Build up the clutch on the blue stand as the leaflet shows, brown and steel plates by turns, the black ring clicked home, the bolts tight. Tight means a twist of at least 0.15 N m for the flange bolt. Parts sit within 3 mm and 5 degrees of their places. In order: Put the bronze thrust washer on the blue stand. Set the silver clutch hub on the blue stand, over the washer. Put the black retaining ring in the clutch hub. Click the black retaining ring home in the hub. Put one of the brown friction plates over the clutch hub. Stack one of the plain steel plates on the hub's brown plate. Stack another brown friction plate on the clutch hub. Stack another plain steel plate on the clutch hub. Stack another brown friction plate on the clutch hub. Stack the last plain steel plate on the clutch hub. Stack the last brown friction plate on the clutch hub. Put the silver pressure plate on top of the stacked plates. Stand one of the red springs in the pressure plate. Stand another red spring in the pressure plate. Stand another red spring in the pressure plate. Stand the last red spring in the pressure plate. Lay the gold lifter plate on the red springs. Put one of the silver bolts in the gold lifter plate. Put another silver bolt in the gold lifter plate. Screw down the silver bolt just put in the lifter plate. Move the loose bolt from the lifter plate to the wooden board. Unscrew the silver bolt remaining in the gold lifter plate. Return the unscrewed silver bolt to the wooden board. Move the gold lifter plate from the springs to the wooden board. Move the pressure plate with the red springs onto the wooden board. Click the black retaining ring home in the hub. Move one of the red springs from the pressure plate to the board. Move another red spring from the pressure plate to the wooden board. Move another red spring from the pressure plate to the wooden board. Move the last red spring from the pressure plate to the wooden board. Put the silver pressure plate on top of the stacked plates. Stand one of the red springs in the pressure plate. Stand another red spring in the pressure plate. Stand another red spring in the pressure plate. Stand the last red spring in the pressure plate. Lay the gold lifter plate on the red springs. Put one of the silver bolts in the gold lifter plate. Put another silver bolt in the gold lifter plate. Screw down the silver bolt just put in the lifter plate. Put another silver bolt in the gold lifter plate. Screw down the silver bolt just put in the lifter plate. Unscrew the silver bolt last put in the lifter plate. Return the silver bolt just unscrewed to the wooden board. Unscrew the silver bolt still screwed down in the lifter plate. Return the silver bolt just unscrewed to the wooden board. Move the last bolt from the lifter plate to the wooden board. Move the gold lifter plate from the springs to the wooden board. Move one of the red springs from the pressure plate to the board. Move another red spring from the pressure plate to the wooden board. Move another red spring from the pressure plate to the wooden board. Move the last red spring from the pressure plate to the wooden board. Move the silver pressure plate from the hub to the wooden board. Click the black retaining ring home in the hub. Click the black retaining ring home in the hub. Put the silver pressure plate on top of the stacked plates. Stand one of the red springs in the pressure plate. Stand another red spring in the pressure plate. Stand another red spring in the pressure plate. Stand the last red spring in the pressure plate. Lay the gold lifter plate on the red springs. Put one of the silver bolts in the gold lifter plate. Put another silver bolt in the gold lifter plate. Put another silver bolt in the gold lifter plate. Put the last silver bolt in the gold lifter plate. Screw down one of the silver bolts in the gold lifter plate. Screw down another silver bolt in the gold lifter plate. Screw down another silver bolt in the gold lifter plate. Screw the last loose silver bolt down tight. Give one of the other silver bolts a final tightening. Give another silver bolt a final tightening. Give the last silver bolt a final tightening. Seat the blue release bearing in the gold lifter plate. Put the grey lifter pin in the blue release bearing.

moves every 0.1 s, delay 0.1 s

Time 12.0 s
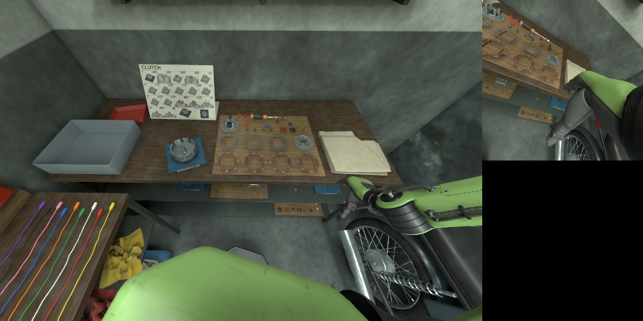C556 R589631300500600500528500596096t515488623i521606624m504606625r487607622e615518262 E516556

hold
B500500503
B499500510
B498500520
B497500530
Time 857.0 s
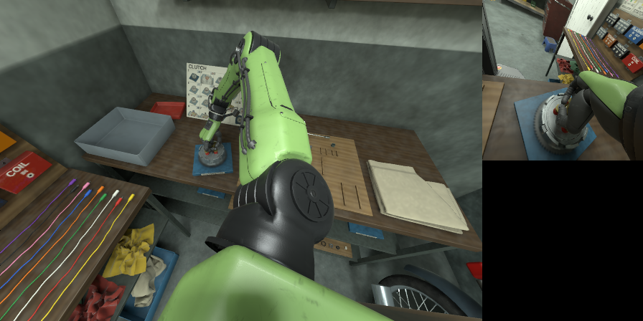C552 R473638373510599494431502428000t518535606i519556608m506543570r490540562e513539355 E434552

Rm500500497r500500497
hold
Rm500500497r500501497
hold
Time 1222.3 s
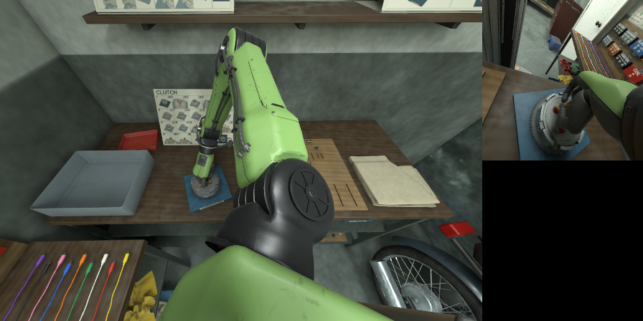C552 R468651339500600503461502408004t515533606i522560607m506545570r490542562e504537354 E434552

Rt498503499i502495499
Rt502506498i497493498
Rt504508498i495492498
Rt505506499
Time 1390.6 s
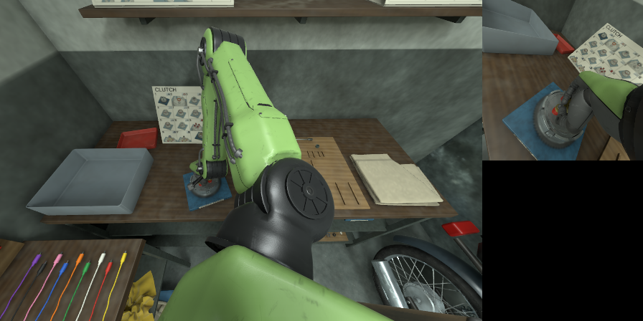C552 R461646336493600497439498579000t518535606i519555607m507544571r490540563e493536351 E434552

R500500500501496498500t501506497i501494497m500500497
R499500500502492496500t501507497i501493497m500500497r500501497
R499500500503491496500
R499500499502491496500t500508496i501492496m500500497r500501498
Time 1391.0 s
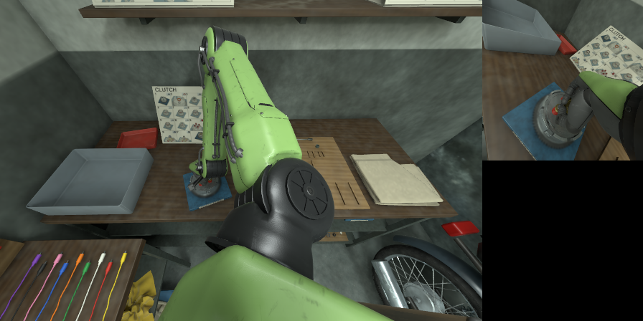C552 R461646336495600498434498575000t518535606i519555608m507544567r490540560e494536352 E434552

R499500499501491496500
R499499500500491497500m500501498r500501498
R500499500499490497500
R500500500499489497500
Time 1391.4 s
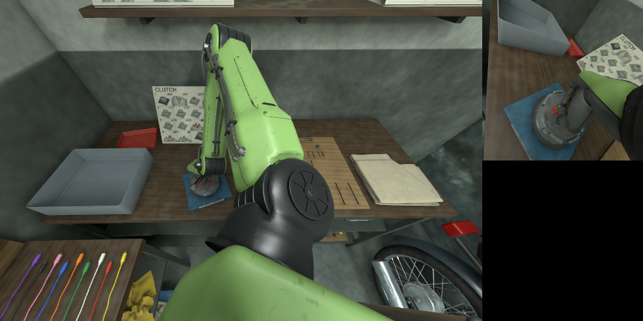C552 R461646336501600500425501566000t518535606i519555608m507544564r490542558e497535352 E434552

R500500500498486497500m500501499r500501499
R499500500497483498500
R500499500497481500500
R501499500498481502500
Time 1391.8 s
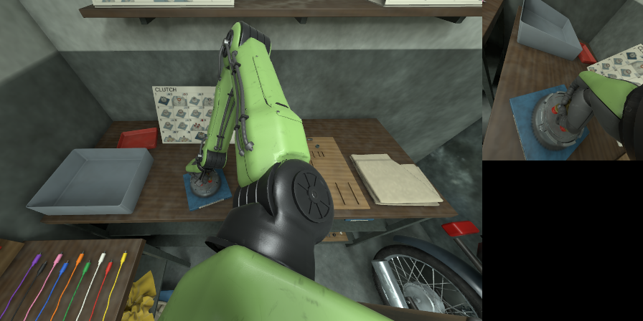C552 R460646336505600498413506549000t518535606i519555608m507545563r490543556e508535354 E434552

R501499500500481504500
R500499499502482504500
R500500499503485503500
R500500499503488502500
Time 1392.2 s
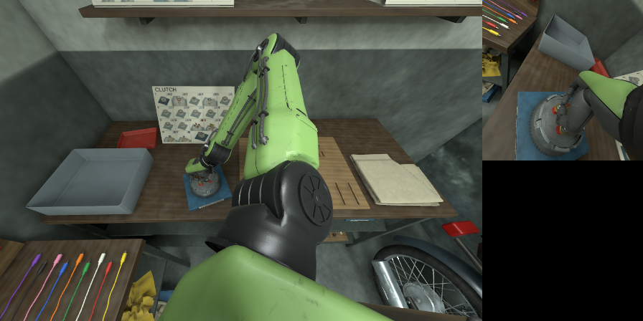C552 R460646336502600499403502523000t517535606i519555608m507545563r490543556e525541355 E434552

R500500499504490501500
R500500499504491501500
R500500499504491501500
R500500499504491500500
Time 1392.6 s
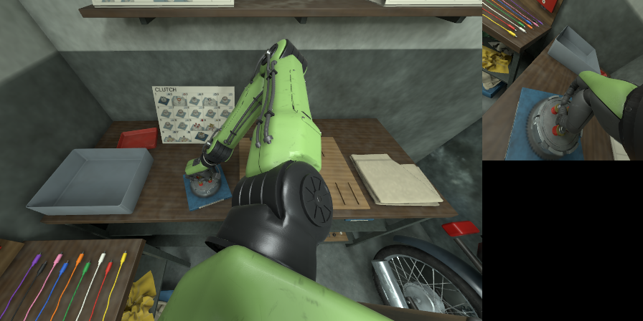C552 R460646336500600504400499506000t517535606i519555608m507545563r490543556e529544354 E434552

R500500499504491500500
R500500499504492500500t501506497i501494496
R500500499503495500500t500502499i500498499
Rt500499500i500501500
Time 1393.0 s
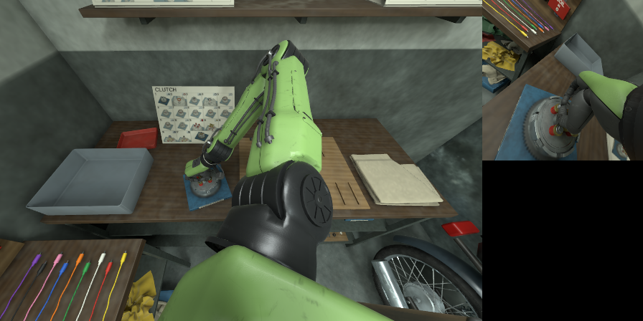C552 R460646336498599510400499493000t517535606i519555608m507545563r490543556e530544354 E434552

Rt500498500i500502500
Rt500495501i499504500
Rt500497500i499506500m500499502r500499502
Rt500499500m500499505r500499505
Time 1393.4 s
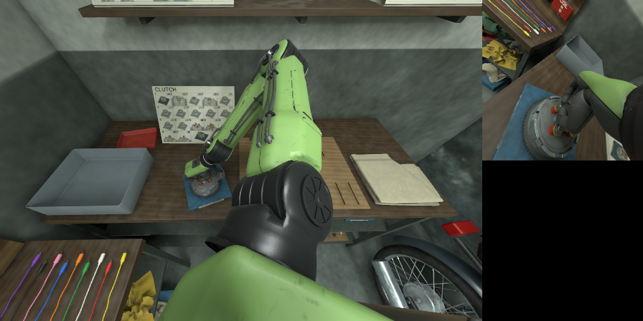C552 R460646336498599511400499491003t517533606i518557608m507545563r490543556e530544355 E434552

Ri500502500m500500506r500497506
Rm499500506r500498506
Rm499500505r500499505
Rm500499505
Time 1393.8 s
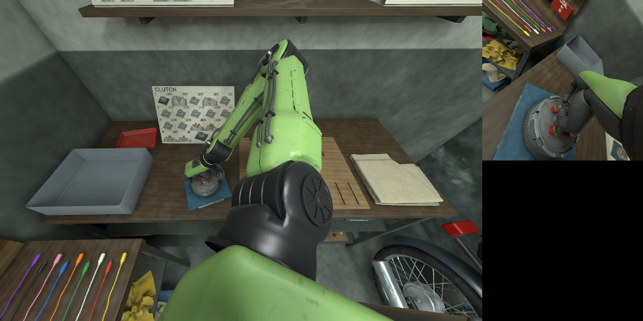C552 R460646336498599511400499491006t517532606i518562608m507545569r490540562e530544354 E434552

Rm500499503r500500502
hold
R500500500499500500500t500496500i499503499
R500500500497503500500
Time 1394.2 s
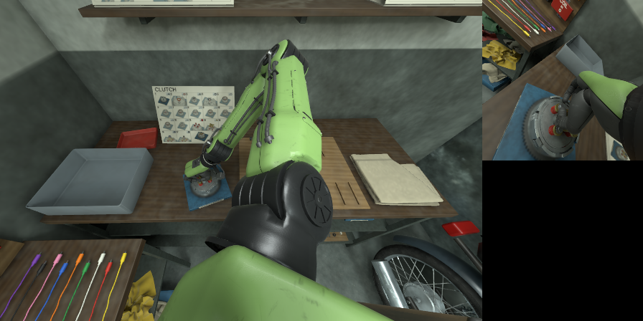C552 R460646336498599511400499491005t517532606i518562608m506543574r490540566e530544354 E434552

R501501501495507500500
R501501501494508500500
R500501500494507500500
R500501500494506501500
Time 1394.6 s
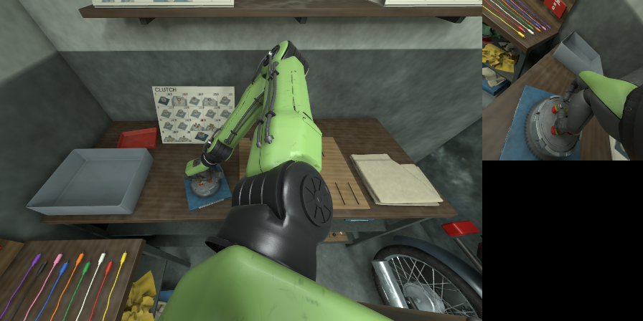C552 R460646336499600505400499499010t517529606i518565607m506543574r490540566e530544354 E434552

R500502500494506501500
R500502501494507501500
R500502501494506500500
R500501500496504500500
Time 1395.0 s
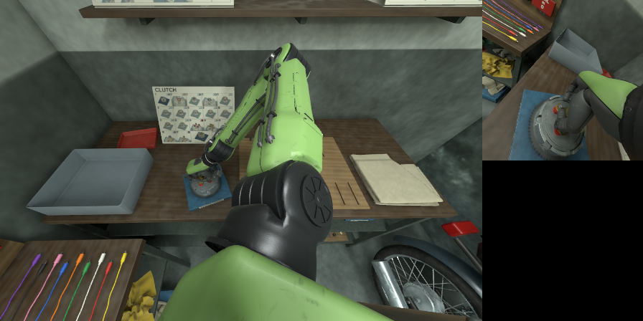C552 R460647336498600496400498509010t517529606i518565607m506543574r490540566e532545354 E434552

hold
hold
R500499500
hold
hold
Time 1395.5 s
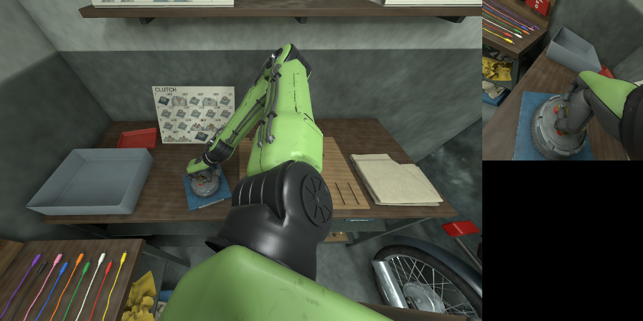C552 R460647336498600492401499513010t517529606i518565607m506543574r490540566e532545354 E434552

R499500500499498500500
R499500500499496500500
hold
hold
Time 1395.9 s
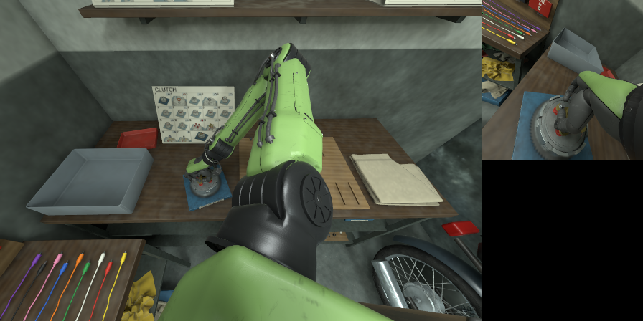C552 R460647336498600491400499509010t517529606i518565607m506543574r490540566e531545354 E434552

hold
hold
Rt500505500i500495500
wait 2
Ri500495500
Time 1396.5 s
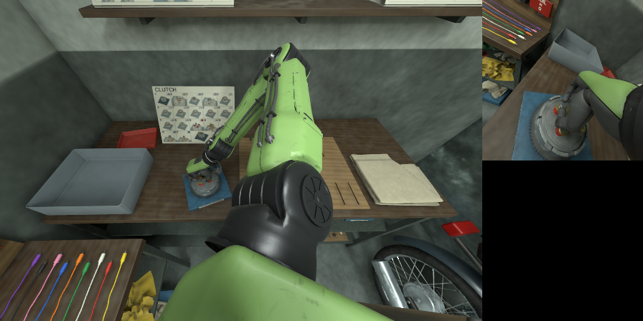C552 R460647336498600491400499509004t517533606i518561608m506543574r490540566e531545354 E434552

Rt500501500i500495500
Rt500502500
Rt501503500i501495500
Rt500500499i500498499
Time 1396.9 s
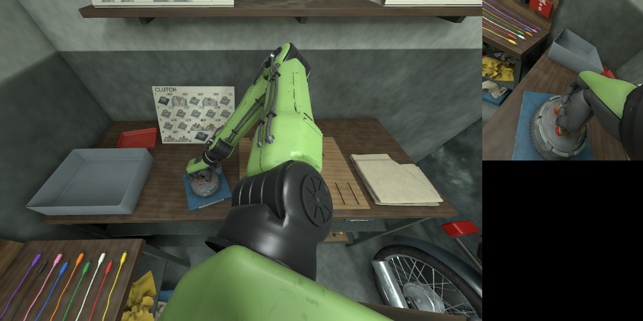C552 R460647336498600491400499509001t517534607i518557608m506543574r490540566e531545354 E434552

Rt501503498i501496498m500500498r500501498
R500500500m500500497r500500497
Rt501505498i501495498m500500497
Rt500505498m500500497r500500497
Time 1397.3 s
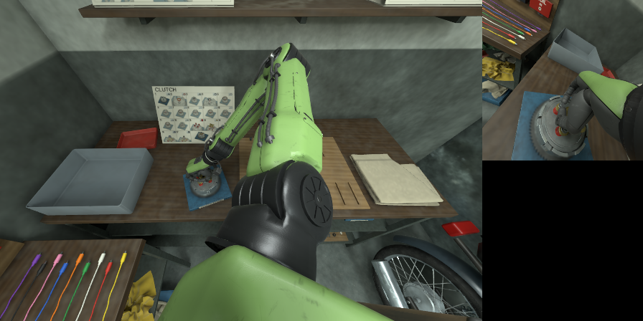C552 R460647336498600491400499509001t518534606i519556608m506543571r490540563e531545354 E434552

Rm500500497r500500497
Ri501495497m500500497
Rm500500497r500500497
hold
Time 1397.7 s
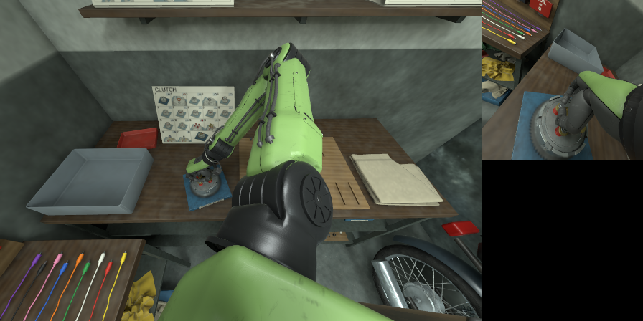C552 R460647336498600491400499509001t518534607i519556608m506543568r490540560e531545354 E434552

Rm500500497r500501497
R500499500
R500498500
R500497500m500501498r500501499
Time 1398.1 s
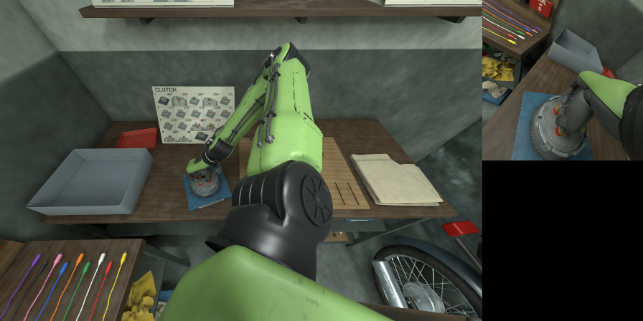C552 R460647336498600491400499509001t518534607i519556608m506543565r490541557e531545354 E434552

hold
R500499499
Rm500501499r500501499
hold
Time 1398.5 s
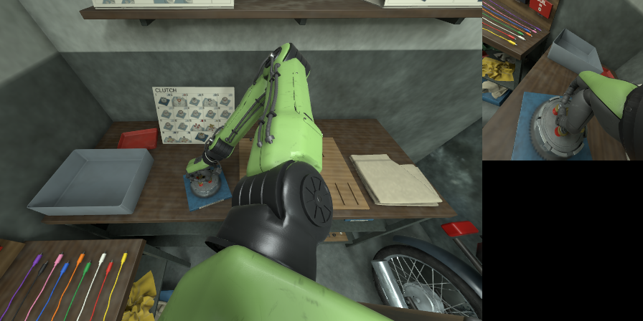C552 R460647336498600491400499509001t517534607i519556608m506544563r490542556e531545354 E434552

R500499500
hold
hold
hold
hold
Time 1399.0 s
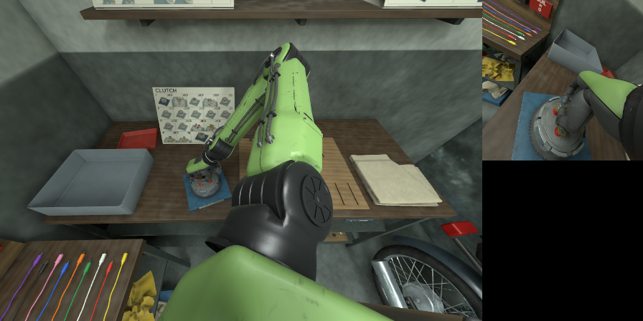C552 R460647336498600491400499509002t517534607i519556608m506545562r490543556e531545354 E434552

hold
R500498500
R500494500e499493500
R500490500e499490500
R500492499e499492500
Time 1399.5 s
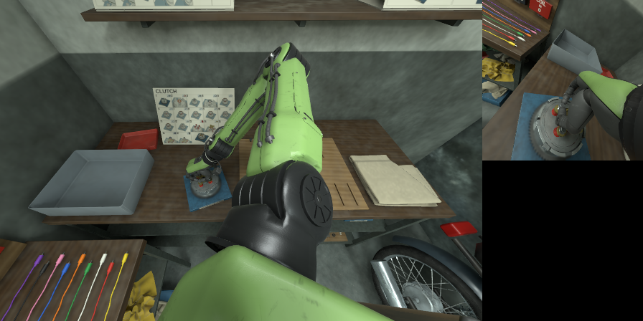C552 R460647336498600491400499509002t517534607i519556608m506545562r490543556e531545354 E434552

hold
hold
hold
hold
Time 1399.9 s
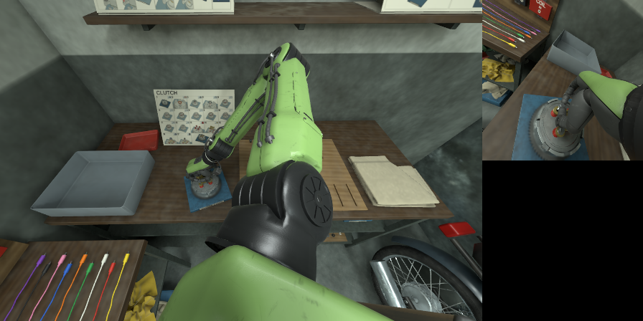C552 R460647336498600491400499509002t517534607i519556608m506545562r490543556e531545354 E434552

hold
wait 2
R500498500502503500500
R499496500505506501500
R494489504508508502500
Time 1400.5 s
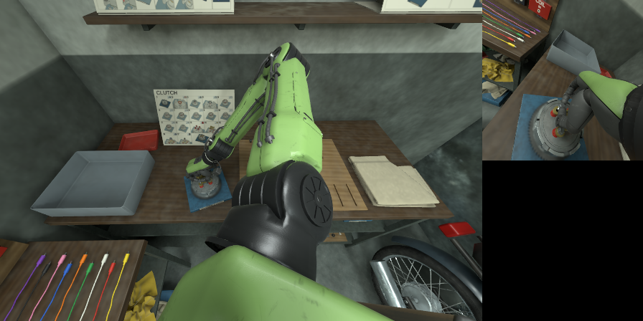C552 R460647336498600492401499511002t517534607i519556608m506545562r490543556e531545354 E434552

R489484511509509503500
R486486525506507503500
R486494538503504503500
R497507544499502501500
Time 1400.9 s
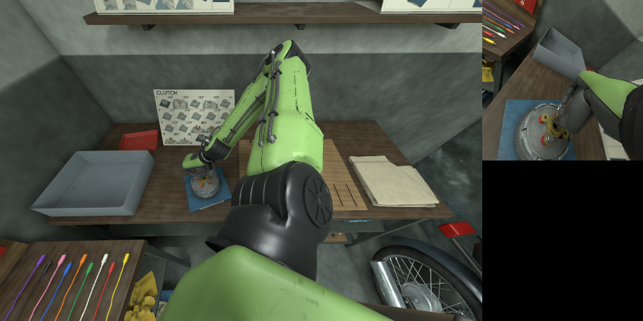C552 R455642342494600504403493522002t517534607i519556608m506545562r490543556e531543355 E434552

R512518543497501499500
R524523539496500499500
R530523535495499498500
R533522533496499498500
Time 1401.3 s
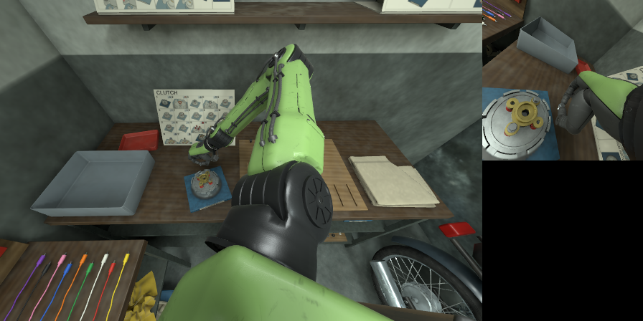C552 R459648360494600500403494524002t517534607i519556608m506545562r490543556e535547354 E434552

R535520532496500498500
R538517530496500498500
R540513529497500498500
R542511527497500499500
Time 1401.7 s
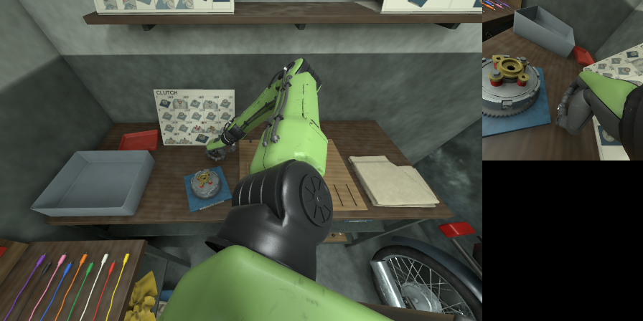C552 R475657374496600493403498523002t517534607i519556608m506545562r490543556e541553352 E434552

R543508526497500499500
R545506524497501499500
R546504522497501499500
R548502519498501499500
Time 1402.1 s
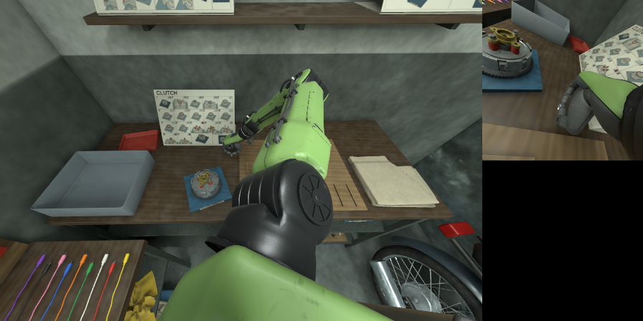C552 R493660385497599489403500524002t517534607i519556608m506545562r490543556e547558350 E434552

R548501516498501498500
R549500513498502498500
R550499511
R550498509499502499500
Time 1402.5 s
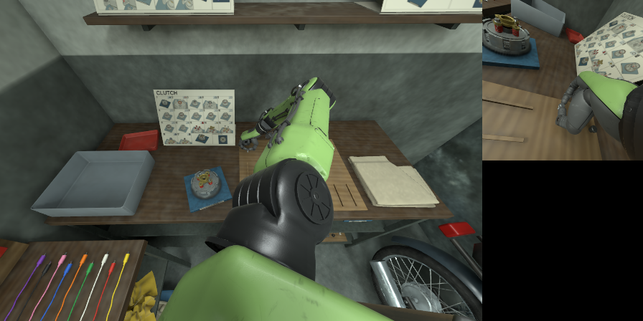C552 R515661392499599485403503526002t517534607i519556608m506545562r490543556e552562347 E434552

R551498506499503498500t501506497i500496498
R551498503500503498500
R551498500500503498500
R551499497501503498500
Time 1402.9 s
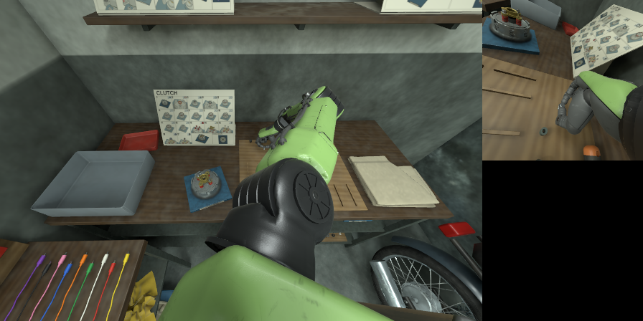C552 R537660395500599485404504529001t518534606i518556608m506545562r490543556e558566344 E434552

R550501494502504498500
R544504492502504498500
R538506491502504498500
R528506492502503498500
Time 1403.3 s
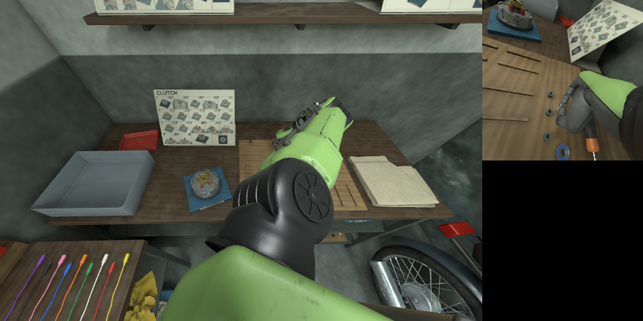C552 R558661393501599487406506534001t518534606i518556608m506545562r490543556e564570339 E434552

R519506494502502498500
R511504496
R507502497
hold
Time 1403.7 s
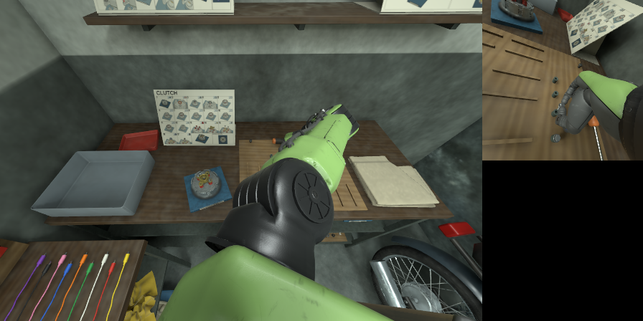C552 R568663390503599489408507538001t518534606i518556608m506545562r490543556e567573335 E434552

R501501499
hold
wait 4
R500500501500501500500
R499500501
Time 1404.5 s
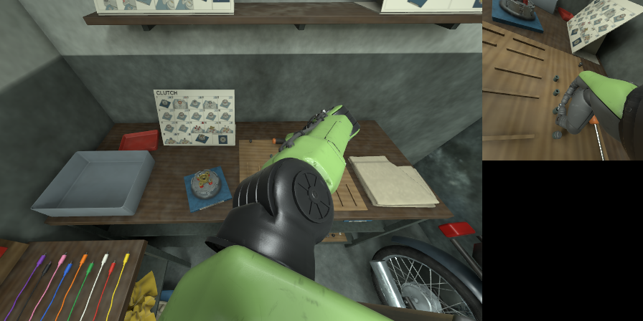C552 R568664390503599490408507538001t518534606i518556608m506545562r490543556e568573335 E434552

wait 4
R500500500
R500501500
R500502500e500503500
R500503500e500505501
